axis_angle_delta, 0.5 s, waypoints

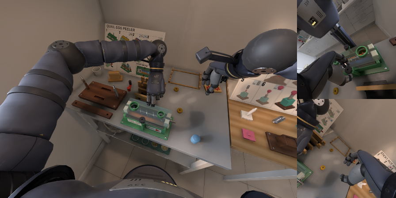R 437 -181 241, -1 -1 -100, 100 -8 0, 36, tips 15 21 124, 24 73 125, 7 72 125, -10 40 66, -21 39 59. L 449 29 117, 0 0 -100, 100 3 0, 30, tips 16 -25 124, 24 -69 125, 5 -69 126, -10 -42 57, -22 -41 51. Base. Head 6 52. Camera 125 7 542, 61 7 -79, 11 -99 0

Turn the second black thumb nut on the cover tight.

right position: 0.0 0.1 0.0; rotation: -0.98 -0.14 0.14 0.1; gripper: 3.6; thumb: 0.0 0.0 0.0; index: 0.0 0.0 0.0; middle: 0.0 0.0 0.0; ring: 0.0 0.0 0.0; little: 0.0 0.0 0.0
left position: -0.1 0.1 0.0; rotation: 0.00 0.00 1.00 40.4; gripper: 2.2; thumb: -0.1 -0.4 0.0; index: 0.0 0.3 0.0; middle: 0.1 0.4 0.0; ring: 0.0 0.2 1.0; little: 0.1 0.2 0.8
base: 0.0 0.0 0.0
head: 0.1 0.0
